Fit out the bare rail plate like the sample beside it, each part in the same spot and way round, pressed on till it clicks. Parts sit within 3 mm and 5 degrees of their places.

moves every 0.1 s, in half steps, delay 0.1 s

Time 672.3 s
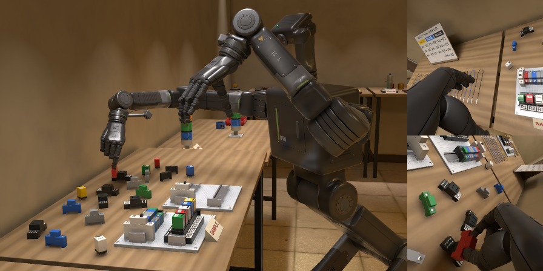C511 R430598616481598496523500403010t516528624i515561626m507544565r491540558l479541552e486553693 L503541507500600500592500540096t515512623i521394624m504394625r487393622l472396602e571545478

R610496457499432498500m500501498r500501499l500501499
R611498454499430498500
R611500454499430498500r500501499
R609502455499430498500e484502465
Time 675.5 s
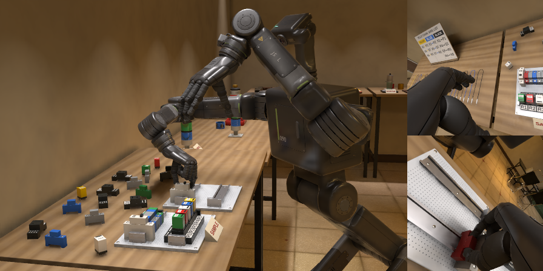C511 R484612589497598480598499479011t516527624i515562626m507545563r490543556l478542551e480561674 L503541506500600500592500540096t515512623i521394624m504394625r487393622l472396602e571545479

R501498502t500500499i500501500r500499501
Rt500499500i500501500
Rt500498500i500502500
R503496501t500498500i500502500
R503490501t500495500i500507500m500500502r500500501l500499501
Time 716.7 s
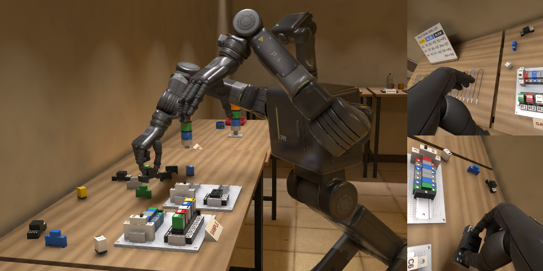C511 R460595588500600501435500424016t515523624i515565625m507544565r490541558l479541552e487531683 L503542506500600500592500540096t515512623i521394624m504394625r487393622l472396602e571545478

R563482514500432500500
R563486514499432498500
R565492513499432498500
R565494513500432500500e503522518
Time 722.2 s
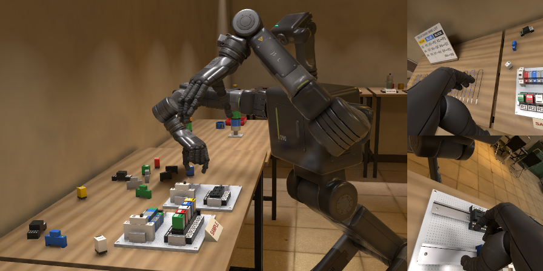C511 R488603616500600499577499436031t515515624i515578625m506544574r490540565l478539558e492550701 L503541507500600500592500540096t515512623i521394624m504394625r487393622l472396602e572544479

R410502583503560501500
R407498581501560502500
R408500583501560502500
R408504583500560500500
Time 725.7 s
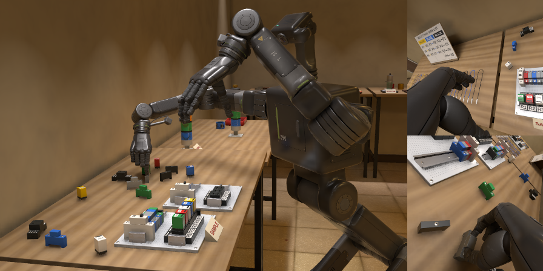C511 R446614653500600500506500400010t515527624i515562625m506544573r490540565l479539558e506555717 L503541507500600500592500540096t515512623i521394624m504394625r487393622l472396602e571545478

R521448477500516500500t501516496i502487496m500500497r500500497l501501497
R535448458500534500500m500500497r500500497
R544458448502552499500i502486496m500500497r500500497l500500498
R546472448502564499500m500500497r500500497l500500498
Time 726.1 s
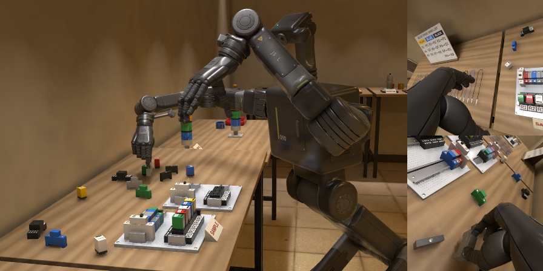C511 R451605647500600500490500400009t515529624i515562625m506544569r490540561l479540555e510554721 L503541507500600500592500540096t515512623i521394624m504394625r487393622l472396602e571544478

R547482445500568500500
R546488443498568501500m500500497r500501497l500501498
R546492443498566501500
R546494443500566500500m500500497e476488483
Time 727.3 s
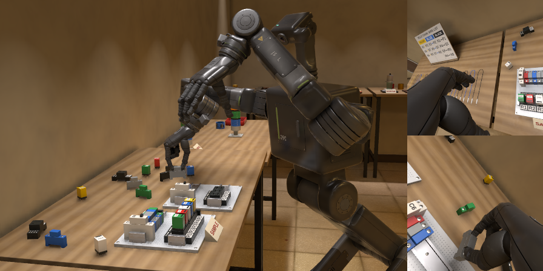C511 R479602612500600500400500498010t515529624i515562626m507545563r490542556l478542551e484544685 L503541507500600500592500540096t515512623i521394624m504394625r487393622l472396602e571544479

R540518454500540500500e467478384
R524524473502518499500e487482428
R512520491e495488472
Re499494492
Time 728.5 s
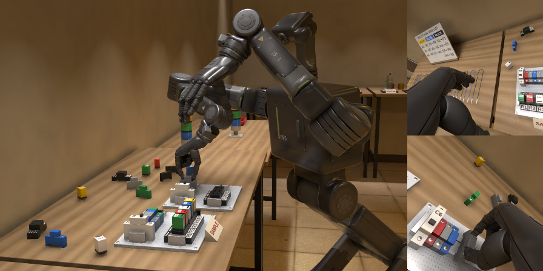C511 R486607604500600500402500522010t515529624i515562626m507545563r490542556l478542551e480540668 L503541506500600500592500540096t515512623i521394624m504394625r487393622l472396602e571544478

hold
R499508492498500501500
R498516484496502501500
R499520486
R501518491
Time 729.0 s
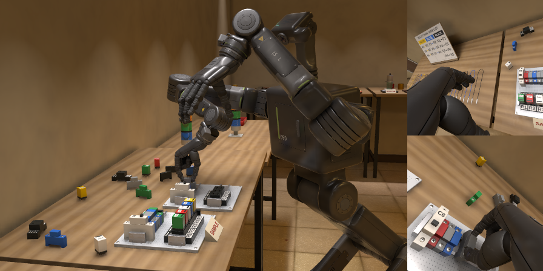C511 R486609602500600499403500522010t515529624i515562626m507545563r490542556l478542551e479542666 L503541506500600500592500540096t515512623i521394624m504394625r487393622l472396602e571544478

R501522497
R500526500
R501524502
R501530504
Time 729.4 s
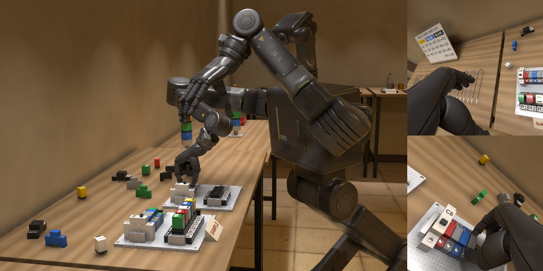C511 R486612601499600498403499522010t515528624i515562625m507545563r490542556l478542551e479544665 L503541506500600500592500540096t515512623i521394624m504394625r487393622l472396602e571544478

hold
R500528504
R500512504
R500496504e501490502
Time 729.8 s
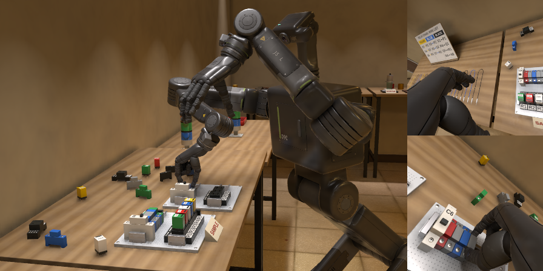C511 R486612601499600498403499523010t515528624i515562625m507545563r490542556l478542551e479544665 L503541507500600500592500540096t515512623i521394624m504394625r487393622l472396602e571545478

R499492503
hold
R501494504
hold
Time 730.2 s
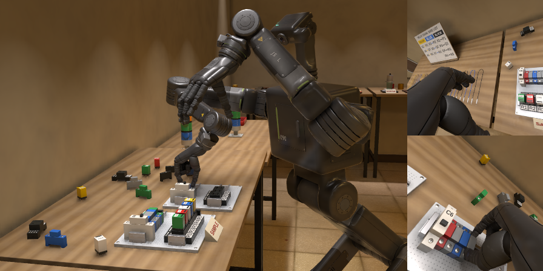C511 R485612601500600499403500522011t515527625i515561625m507545563r490542556l478542551e479543664 L503542506500600500592500540096t515512623i521394624m504394625r487393622l472396602e571544478

Rt501512497i502490497r500501500
R501496502t500504499i501496499
R501498502t500499500i500501500r500499500
Rt500499500r500499500
Rt500499500i500502500
Rt500498500i500502500
R501492502t500495500i500507500m500500502r500500501l500499501
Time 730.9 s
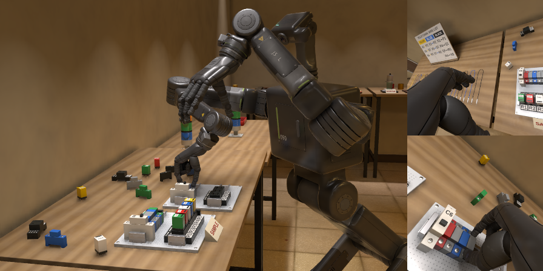C511 R485612601499600499403500523014t515525625i516564626m507545563r490542556l478542551e479543664 L503541506500600500592500540096t515512623i521394624m504394625r487393622l472396602e571544478

R498474505t500491500i500512500m500501504r500498503
R491460510500498500500t500490500i500513500m500498507r500499506l501498505
R466458524500492500500t500495500m500498508r500499504l501499504
R441464540500484500500r500500503
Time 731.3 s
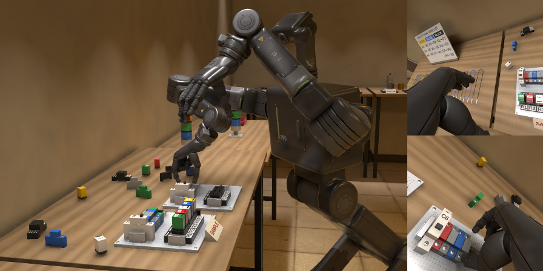C511 R484607602499600499402500521030t515516625i516577626m507544569r491540561l479540554e481540670 L503541506500600500592500540096t515512623i521394624m504394625r487393622l472396602e571544478

R420478555500478500500i499501500m500500504r500500502l500500502e532498614
R413492562500472500500e541510615
R411498563500468500500r500500502l500500502e546518607
R410498561500468500500r500500502l500500502e546520591
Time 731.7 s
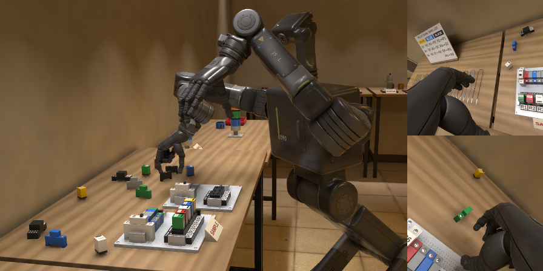C511 R467603613500600499400500504031t515515625i515579626m507543574r491540563l479540557e488541693 L503541507500600500592500540096t515512623i521394624m504394625r487393622l472396602e571545479

R408500562501468502500
R412504560501468502500r499500502l500500501
R417508556501472502500l500500501
R425514551501476502500
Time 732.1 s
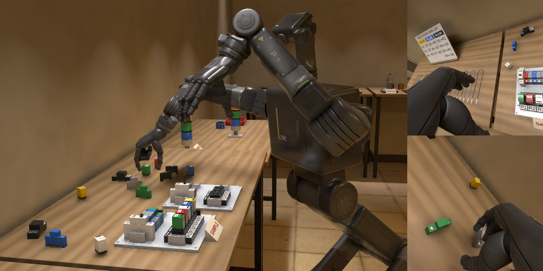C511 R448604625501600500402500482031t515515625i515579626m507543574r490540566l478540559e496546706 L503541507500600500592500540096t515512623i521394624m504394625r487393622l472396602e571545479

R446520538501486502500l501499501
R468522523
R487514510
hold
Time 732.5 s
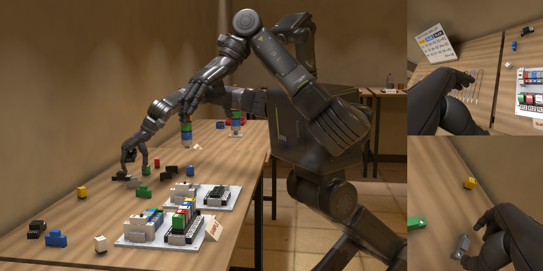C511 R437608632500600500404500473031t515515625i515579626m507543574r490540566l479539560e498549709 L503541507500600500592500540096t515512623i521394624m504394625r487393622l472396602e571545479

hold
hold
hold
hold
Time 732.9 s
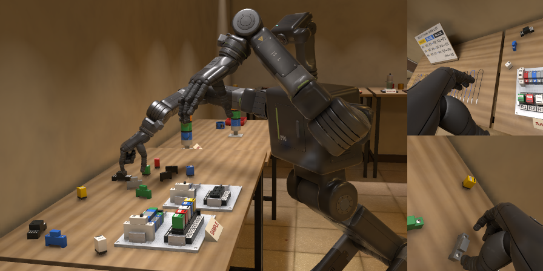C511 R437608632500600500404500474031t515515625i515579626m507543574r490540566l479539560e498549709 L503541507500600500592500540096t515512623i521394624m504394625r487393622l472396602e571545479

R503498497
hold
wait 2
R504510500500498500500t500506500i500494500
R506522500e500498500
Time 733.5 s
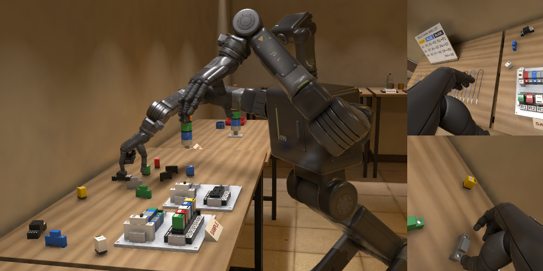C511 R437609632500600500404500473030t515515625i515579626m507543574r490540566l479539560e498549708 L503541507500600500592500540096t515512623i521394624m504394625r487393622l472396602e571545479

R505528502i501493500
R503524501t500506500i500493500
R503518501i500493500
R502504499t500506499i500493499
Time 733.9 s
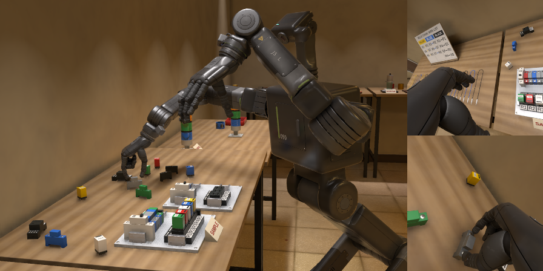C511 R438615632500600500404500473018t515523625i515569626m507543574r490540566l479539560e497550708 L503541507500600500592500540096t515512623i521394624m504394625r487393622l472396602e571544478

Rt500506499i501493499
Rt500505500i501494500
Rt500499500i499500500
Rt500505498i500495498m500500499r500500499l500500499
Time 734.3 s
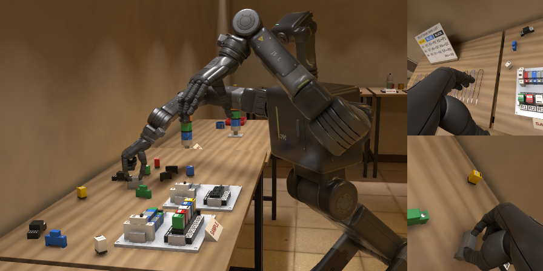C511 R438615632500600500404500473011t515527625i516564626m507543574r490540566l479539560e497549708 L503541507500600500592500540096t515512623i521394624m504394625r487393622l472396602e571544478

Rt501511497i502490497m500500497r500500497l500500497
Rt501514496i502487496l501500497
R502494499m500500497r500500497
R504480499t501514497i502487496m500500497r500500497l501501497
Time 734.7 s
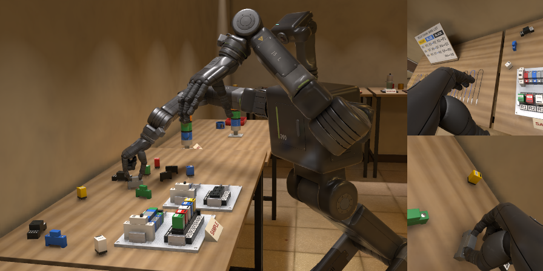C511 R438615632500600500404500473009t515529624i516563625m507543572r490540564l479539557e497549708 L503541507500600500592500540096t515512623i521394624m504394625r487393622l472396602e571544478

R511462496m500500497
R535454484500506500500m500500497r500500497l500500498
R561454470500514500500m500500497r500501497l500500498
R583466459500522500500
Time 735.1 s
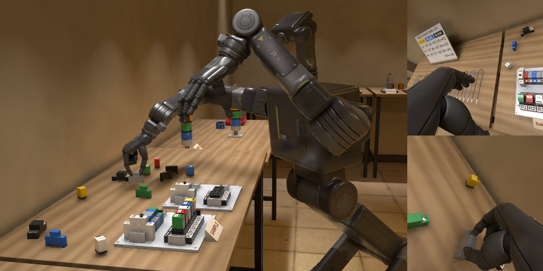C511 R442608630500600500403500476009t515529624i516563625m507544568r490540560l479539554e498547708 L503541507500600500592500540096t515512623i521394624m504394625r487393622l472396602e571544478

R593478453502530499500t501513496m500500497r500501498l500501498e472476462
R599490451502532499500e463474448
R601494450500532500500e458472431
R601498452499534498500m500501498r500501499l500501499
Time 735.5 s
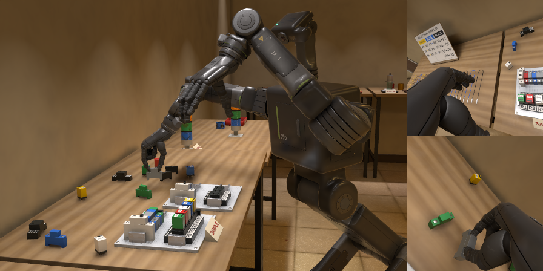C511 R461604621500600500400500496009t515529624i516563625m507544564r490541558l478540552e491543698 L503542507500600500592500540096t515512623i521394624m504394625r487393622l472396602e571545478

R599496451500532500500
R596500454502528499500
R585500458501524497500r500501499
R564508471
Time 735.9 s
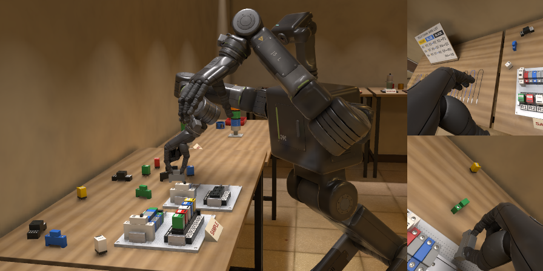C511 R481604611499600500402499517010t515529624i516563625m507545563r490541557l478541551e482540678 L503541506500600500592500540096t515512623i521394624m504394625r487393622l472396602e571544479

R537516484499506498500
R516514496
hold
hold
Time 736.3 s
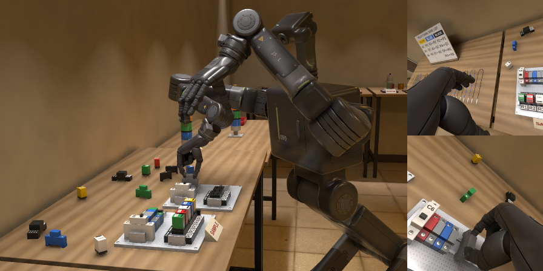C511 R488607608500600499402500522010t515529624i516563625m507545563r490542556l478541551e481541672 L503541506500600500592500540096t515512623i521394624m504394625r487393622l472396602e571544478

hold
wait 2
R501498502
R499498503
Rt502513497r499501499
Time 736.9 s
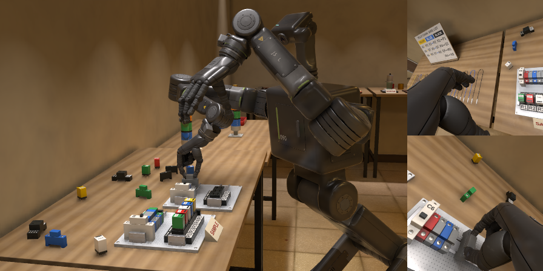C511 R488607608501600499402501522010t515529624i516563625m507545563r490542556l478541551e481541672 L503541506500600500592500540096t515512623i521394624m504394625r487393622l472396602e571544478

R501498502
hold
hold
R499508492501502502500
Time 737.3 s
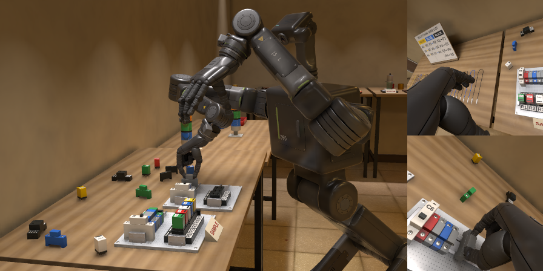C511 R487607608501600499402501522010t516529624i516563625m507545563r490543556l478541551e481541673 L503541506500600500592500540096t515512623i521394624m504394625r487393622l472396602e571544478

R497518482501506502500e492502469
R498520484
R498518490
R501522497
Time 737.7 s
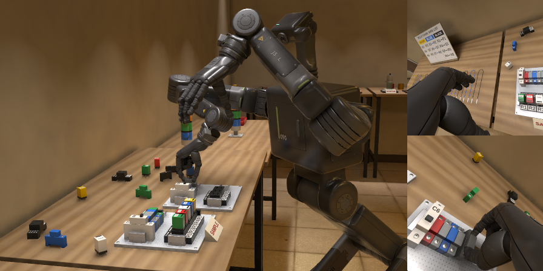C511 R487610605500600500403500524010t516529624i516563625m507545563r490543556l478541551e480542667 L503541506500600500592500540096t515512623i521394624m504394625r487393622l472396602e571544478

R501524502
R501524504
R501530504
Rt500513496
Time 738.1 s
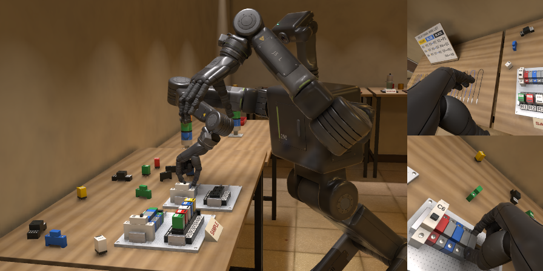C511 R487613604499600499403499525009t516529624i516562625m507545563r490543556l478541551e479544667 L503541506500600500592500540096t515512623i521394624m504394625r487393622l472396602e571544478

R500526504
R500510504
R501494504
R501490502
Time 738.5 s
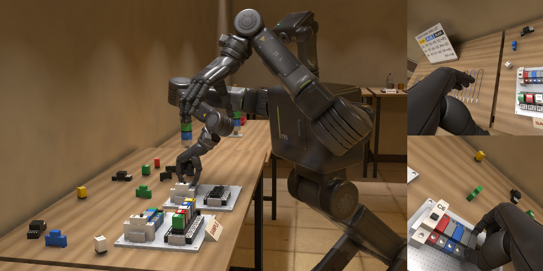C511 R487612604500600499403500525010t515529624i516562625m507545563r490543556l478541551e479544667 L503542506500600500592500540096t515512623i521394624m504394625r487393622l472396602e571544478

hold
hold
hold
Rt501511497i501490497
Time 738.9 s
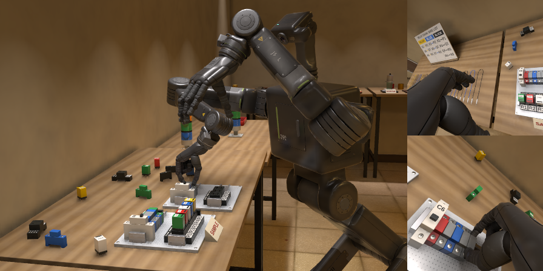C511 R487612604500600500403500525010t515528624i516562625m507545563r490543556l478541551e479544667 L503541506500600500592500540096t515512623i521394624m504394625r487393622l472396602e571544478

R501496502t500503499i500497499
R501498502t500499500i500501500
Rt500499500i500501500
R503496501t500498500i500502500
R501490502t500498500i500502500
R500474504t500495500i500506500m500500502r500499501l500499501
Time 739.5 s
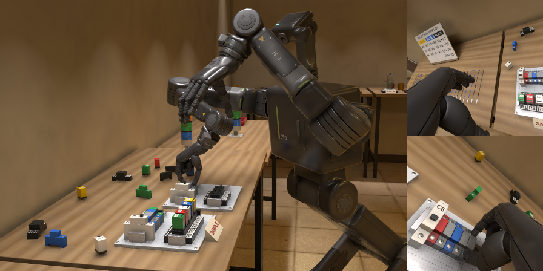C511 R487611604500600500403500525014t515525624i516565625m507545563r490543556l478541551e479543667 L503541506500600500592500540096t515512623i521394624m504394625r487393622l472396602e571544478

R492458512t500490500i500512500m500499506r500499502l500499504
R467452530502500499500t500487500i500515500r500498506l500499503e516470556
R442460550504498499500m499500506r500499504l501499506e525478580
R423476567506498498500m499500506r501498504l501499504e531492595
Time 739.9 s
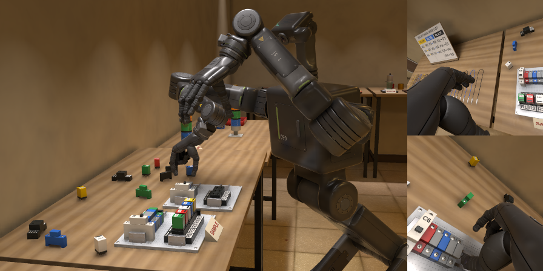C511 R480603610500600501403500524034t515513624i516580625m507544569r490541561l478540555e483539678 L503542506500600500592500540096t515512623i521394624m504394625r487393622l472396602e571545478

R414490572508496499500i499502500r501498503l501499504
R411496575508496499500r500499503
R413498575508496499500
R413498573508498499500m500500501
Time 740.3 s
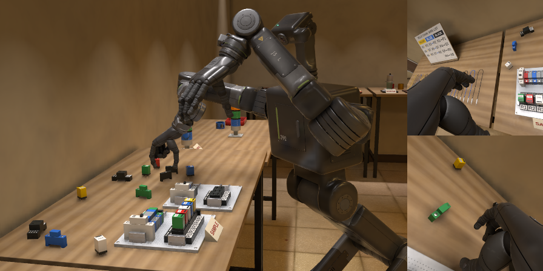C511 R461602625502600507402500522037t515511624i515582625m506544574r490539564l479539559e489541695 L503541507500600500592500540096t515512623i521394624m504394625r487393622l472396602e571545478

R413500573508498499500r500501501e525512546
R414500572508496499500e525506535
R413502575511496500500r500501501e518506529
R413504575511496500500e512510521
